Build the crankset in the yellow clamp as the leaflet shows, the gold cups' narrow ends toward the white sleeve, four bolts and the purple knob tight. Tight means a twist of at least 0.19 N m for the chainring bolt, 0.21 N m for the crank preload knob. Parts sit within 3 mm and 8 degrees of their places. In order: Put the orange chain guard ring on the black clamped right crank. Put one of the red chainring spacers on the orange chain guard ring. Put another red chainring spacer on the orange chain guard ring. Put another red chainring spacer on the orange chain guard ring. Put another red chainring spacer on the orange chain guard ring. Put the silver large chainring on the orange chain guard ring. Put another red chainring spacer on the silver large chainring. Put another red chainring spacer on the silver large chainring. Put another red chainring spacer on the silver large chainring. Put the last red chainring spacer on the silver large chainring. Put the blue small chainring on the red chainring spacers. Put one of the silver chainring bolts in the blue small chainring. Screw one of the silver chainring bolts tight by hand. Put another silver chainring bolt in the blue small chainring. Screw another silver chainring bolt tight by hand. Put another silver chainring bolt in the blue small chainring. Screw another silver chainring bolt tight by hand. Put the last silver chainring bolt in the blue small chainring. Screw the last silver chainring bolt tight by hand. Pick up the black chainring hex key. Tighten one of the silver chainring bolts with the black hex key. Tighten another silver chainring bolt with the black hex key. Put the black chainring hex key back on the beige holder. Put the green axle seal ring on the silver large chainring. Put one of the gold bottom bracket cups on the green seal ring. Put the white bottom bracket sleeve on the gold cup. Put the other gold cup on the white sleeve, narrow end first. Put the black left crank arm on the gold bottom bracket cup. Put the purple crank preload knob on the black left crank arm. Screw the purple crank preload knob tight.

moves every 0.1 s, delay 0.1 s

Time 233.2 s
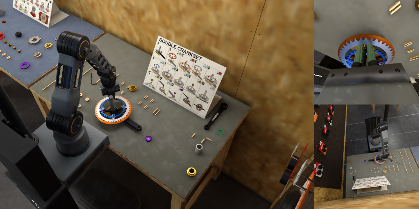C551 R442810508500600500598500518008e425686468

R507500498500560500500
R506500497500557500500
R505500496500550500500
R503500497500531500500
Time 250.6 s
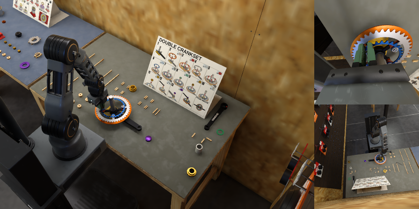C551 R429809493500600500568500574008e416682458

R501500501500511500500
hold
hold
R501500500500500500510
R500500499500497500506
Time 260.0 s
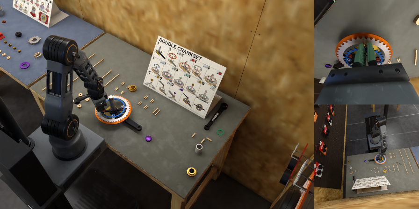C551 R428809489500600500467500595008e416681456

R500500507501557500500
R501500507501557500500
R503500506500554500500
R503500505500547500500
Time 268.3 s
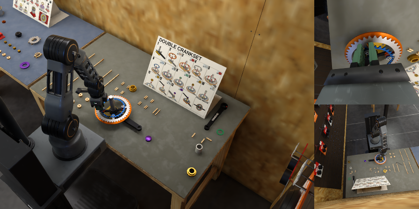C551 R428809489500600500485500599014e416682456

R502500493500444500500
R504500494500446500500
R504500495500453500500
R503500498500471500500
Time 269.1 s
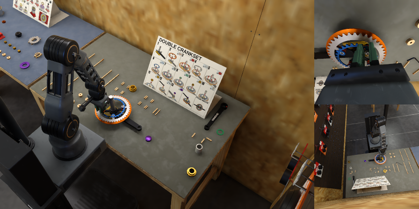C551 R430809487499600500415500553014e417681455

R500500500500501500486
R500500500500503500500
R499500501500515500500
R498500503500528500500
R497500505500542500500
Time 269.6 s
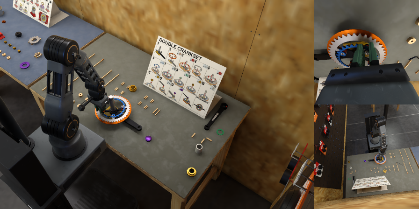C551 R429809487500600500424500565010e417681455

R497500505500551500500
R498500507500556500500
R499500507500557500500
R501500507500557500500
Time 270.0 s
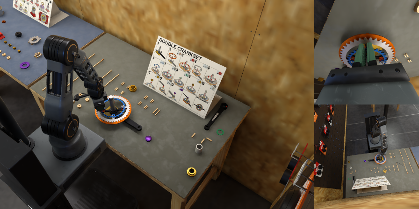C551 R428809489500600500488500599007e416682457

R502500507500557500500
R503500506500554500500
R504500505500547500500
R503500503500529500500
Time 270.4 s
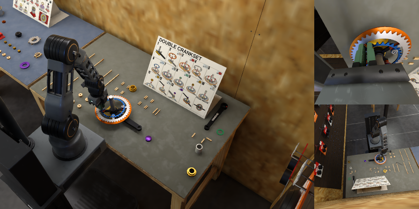C551 R428809492500600500555500583007e416682458

hold
hold
hold
R500499500500500500510
R500499500500497500507
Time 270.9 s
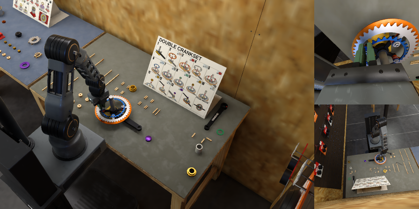C551 R429809493500600500575501566007e417682458

R499500499500485500500
R498500497500471500500
R497500495500458500500
R497499494500449500500
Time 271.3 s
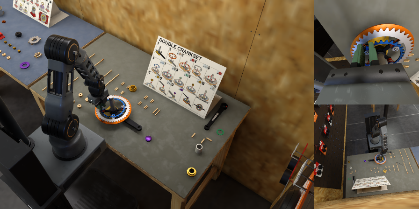C551 R429809492500600500553500585014e417682458

R498500493500445500500
R500500493500443500500
R502500493500443500500
R503500493500443500500
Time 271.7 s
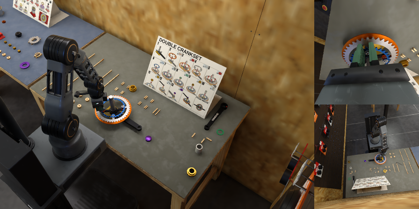C551 R428809489500600500466500594014e416681456

R504500494500446500500
R504500495500453500500
R503500497500471500500
R501500499
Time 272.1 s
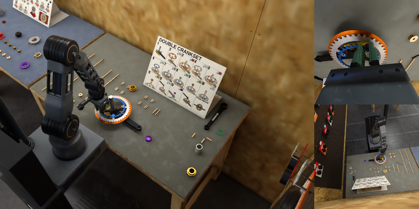C551 R430809487500600500416500554014e417681455

hold
hold
R500500500500500500486
R500500500500503500500
R499500501500515500500
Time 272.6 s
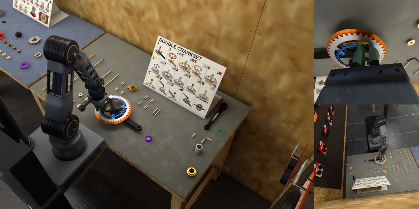C551 R430809487500600500416500554014e417681455

R497500503500528500500
R496500505500542500500
R497500506500551500500
R498500507500555500500
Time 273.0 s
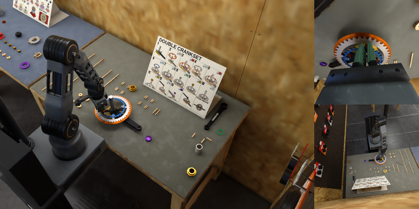C551 R428809488500600500449500586008e416681456

R499500507500557500500
R501500507501557500500
R502500507501557500500
R503500506500554500500
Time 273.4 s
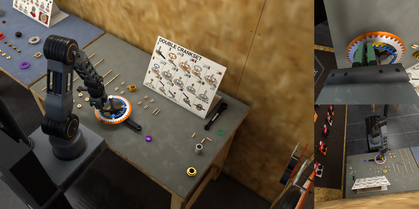C551 R428809491500600500538500592008e416682457

R504500505500547500500
R503500503500529500500
hold
hold
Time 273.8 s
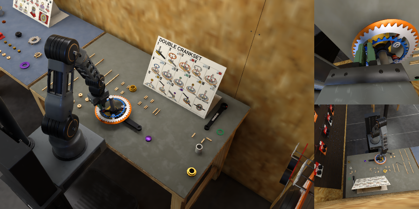C551 R429809493500600500575500566008e417682458

hold
R500500500500500500510
R500500500500497500506
R499500499500485500500
R498500497500471500500
R497500495500458500500
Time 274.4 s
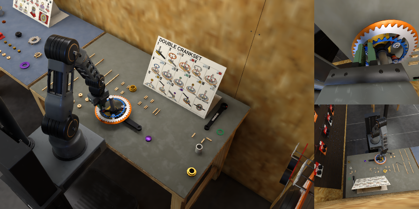C551 R429809492500600500565500576014e417682458

R497500494500449500500
R499500493500444500500
R500500493500443500500
R502500493500443500500
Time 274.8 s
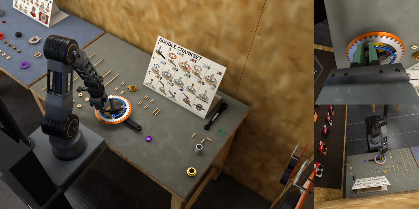C551 R428810490500600500496500600014e416682457

R503500493500444500500
R504500494500446500500
R504500495500453500500
R502500498500471500500
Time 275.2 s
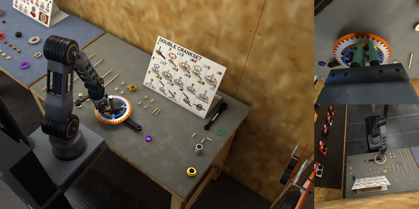C551 R429809487500600500426500567014e417681455

R501500499500489500500
hold
hold
R500500500500501500486
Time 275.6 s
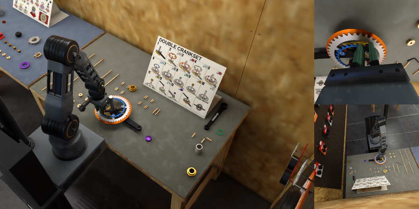C551 R430810487500600500415500553014e417681455

R499500501500503500500
R498500502500514500500
R497500502500528500500
R497500504500542500500
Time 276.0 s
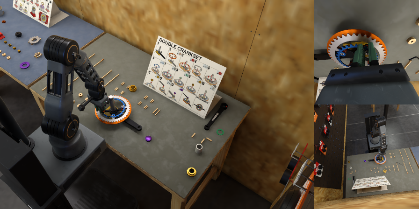C551 R429810487500600500420500560009e417681455

R497500506500551500500
R498500507500556500500
R499500507501557500500
R501500507501557500500
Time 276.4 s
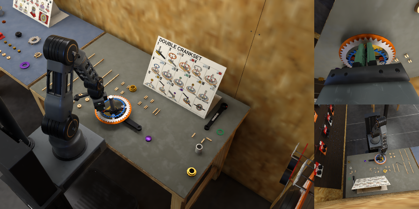C551 R428810489500600499477501597008e416682456

R502500507500557500500
R503500506500554500500
R504500505500547500500
R503500503500529500500
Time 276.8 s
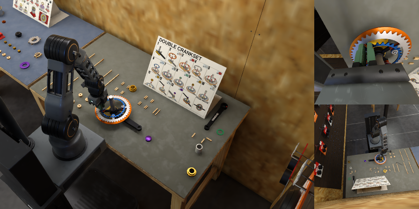C551 R429810492500600500562500578007e417682458

hold
hold
hold
R500500500501499500510
R500500500501497500506
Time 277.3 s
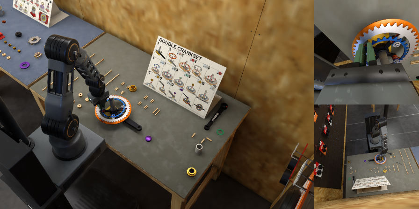C551 R429810493500600500575500567007e417683458

R499500499500486500500
R498500497500472500500
R498500495500458500500
R498500494500448500500
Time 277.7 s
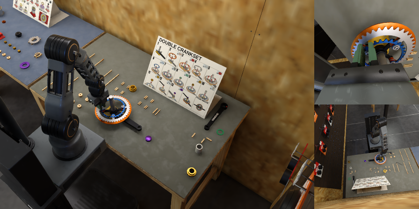C551 R428810492500600500553500585013e416682458

R498500493500444499500
R499500493500443499500
R501500493500443500500
R503500493500443500500
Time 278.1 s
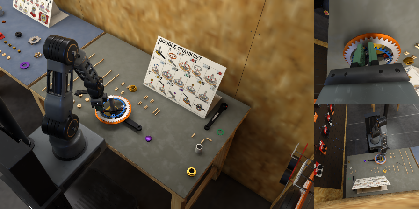C551 R428810489500600500475500597013e416682456

R504500494500447500500
R504499495500453500500
R503500498500471500500
R501500499500489500500
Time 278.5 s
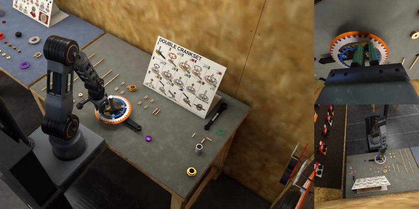C551 R429809487500600500421500561013e417681455

hold
hold
R500500500500501500486
R500500501500503500500
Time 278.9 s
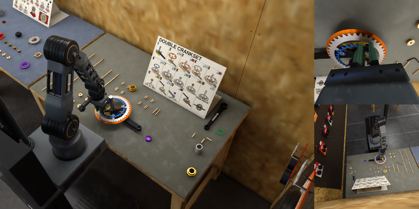C551 R430809487500600500415500553013e417681455

R499500502500514500500
R498500502500528500500
R497500504500542500500
R497500505500551500500
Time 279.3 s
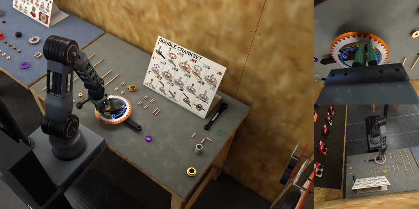C551 R429809488500600500441500581008e416681456

R498500507500556500500
R499500507500557500500
R500500507500557500500
R502500507500557500500
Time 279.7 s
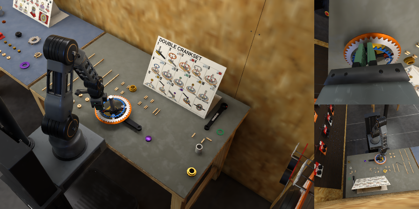C551 R428810490500600500508500600008e416682457

R503500506501554500500
R504500505501547500500
R503500503500529500500
R501500501500511500500
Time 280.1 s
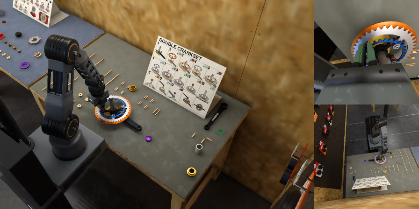C551 R429810493500600500572500569008e417682458

hold
hold
R500500500500499500510
R500500500500497500506
R499500499500485500500
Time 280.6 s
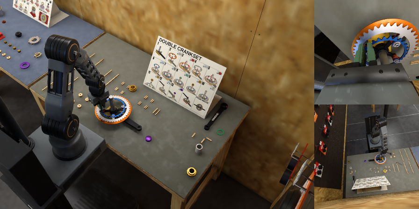C551 R429810493500600500574500567008e417683458

R498500497500471500500
R497500496500458500500
R497500494500449500500
R499500493500445500500
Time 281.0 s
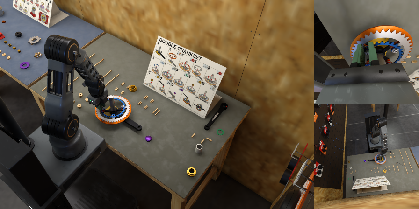C551 R428810491500600500536500593014e416682457

R500500492500444500500
R502500493500443500500
R503500494500443500500
R504500494500446500500
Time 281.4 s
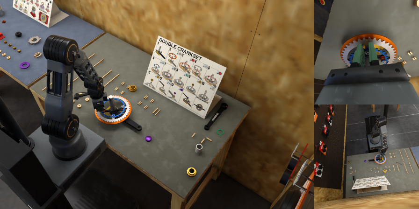C551 R428810488500600500456500590014e417681456

R504500495500453500500
R502500497500471500500
R501500499500489500500
hold
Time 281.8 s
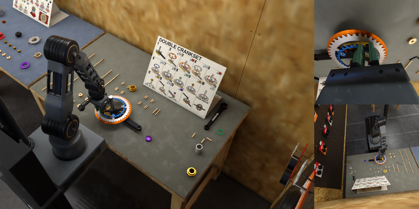C551 R430810487500600500416500555014e417681455

hold
R500500501500501500486
R500500501500503500500
R498500501500514500500
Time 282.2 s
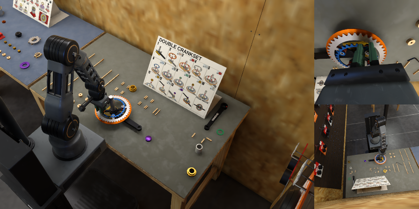C551 R430810487500600500416500554014e417681455

R497500502500528500500
R497500504500542500500
R497500506500551500500
R498500507500556500500
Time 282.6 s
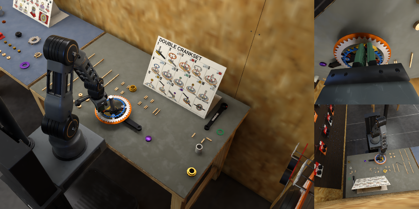C551 R428810488500600500458500591007e416682456

R499500507500557500500
R501500507501557500500
R502500507501557500500
R503500506500554500500
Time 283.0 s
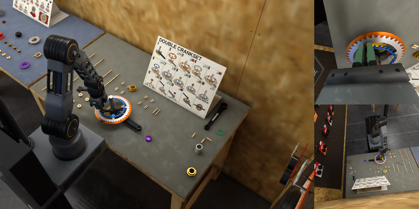C551 R428810491500600500538500592007e416682458

R504500505500547500500
R503500503500529500500
hold
hold
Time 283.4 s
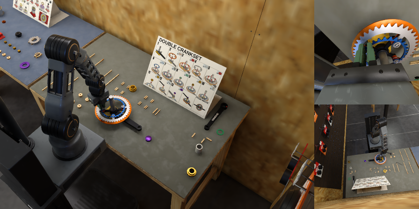C551 R429810493500600499575500567007e417683458

hold
R500500500501500500510
R500500500501497500507
R499500499500485500500
R498500497500471500500
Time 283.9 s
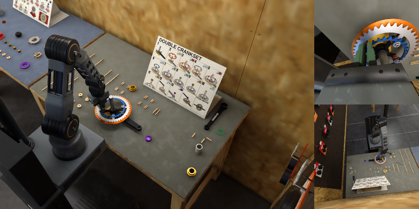C551 R429810493500600500572500569007e417683458

R497500496500458500500
R497500494500449500500
R498500493500444500500
R500500492500443500500
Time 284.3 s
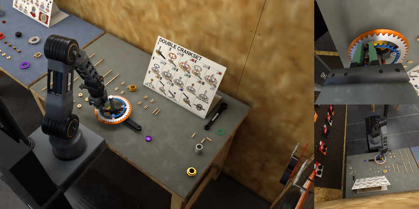C551 R428810491500600500517500599014e416682457

R502500493500443500500
R503500493500444499500
R504500494500447499500
R504500495500453500500
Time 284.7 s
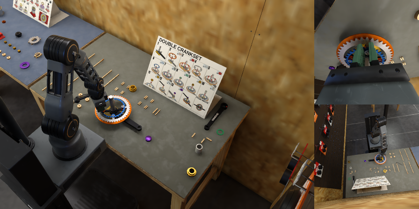C551 R429810488500600500439500579014e417681456

R503500498500471500500
R501500500500489500500
R500499500500498500500
hold
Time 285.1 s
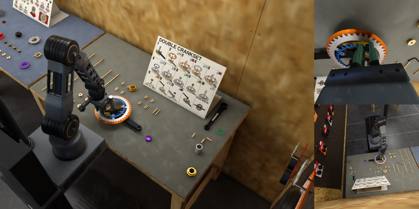C551 R430810487500600500415500553014e417681455

hold
R500501500500501500485
R500501500500503500500
R499500501500514500500
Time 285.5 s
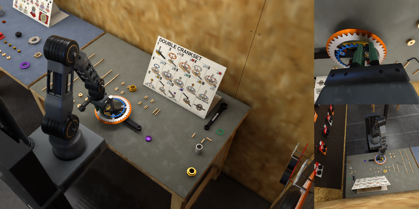C551 R430810487500600500416500554014e417681455

R497499503500528500500
R497499504500542500500
R497499506500552500500
R498499507500556500500
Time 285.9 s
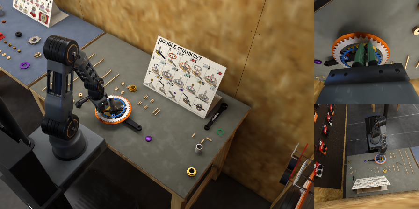C551 R429810488500600500441500580008e417681456

R499499507501557500500
R501500507501557500500
R502499507501557500500
R503499506500554500500
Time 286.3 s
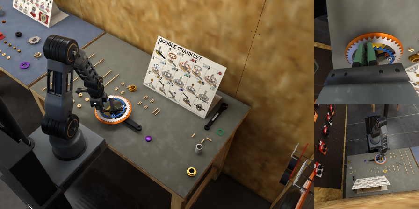C551 R428810491500600500519500598008e416682457

R504499505500547500500
R503499503500529500500
hold
hold
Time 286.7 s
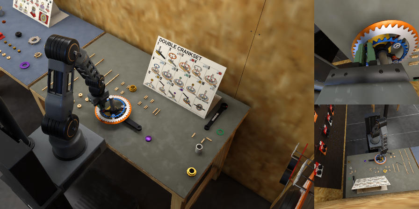C551 R429810493500600500574500567008e417683458

hold
R500499500500500500510
R500499500500497500506
R499499499500485500500
R498499497500471500500
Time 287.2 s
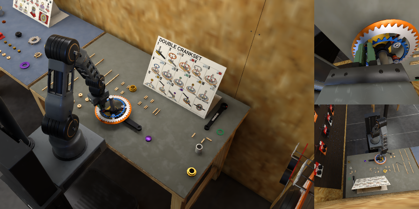C551 R429810493500600500569500573013e417683458

R497500495500458500500
R497501494500449500500
R499501493500444500500
R500500492500443500500
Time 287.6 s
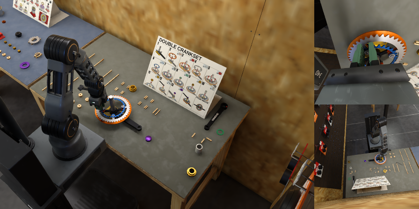C551 R428810491500600500517500599014e416682457

R501500492500443500500
R503500493500444500500
R504500494500447500500
R504500496500453500500
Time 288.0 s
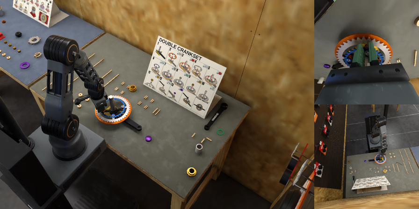C551 R429810488500600500439500579014e417682456

R502500498500470500500
R501500499
hold
hold
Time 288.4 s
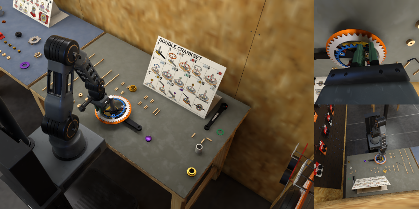C551 R430810487500600500415500553014e417681456

R500500500500501500486
R500500501500503500500
R499500502500514500500
R497500503500528500500
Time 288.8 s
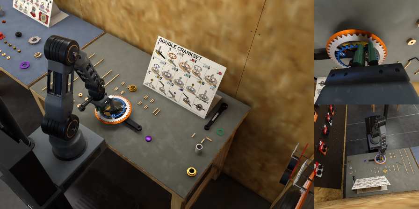C551 R429810487500600500418500557009e417681456

R497500504500542500500
R497500506500551500500
R498500507500556500500
R499500507501557500500
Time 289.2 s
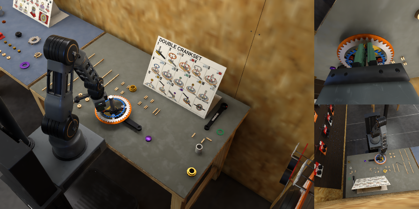C551 R428810489500600499467500594008e417682456

R501500507501557500500
R502499507500557500500
R503499506500554500500
R504500505500547500500
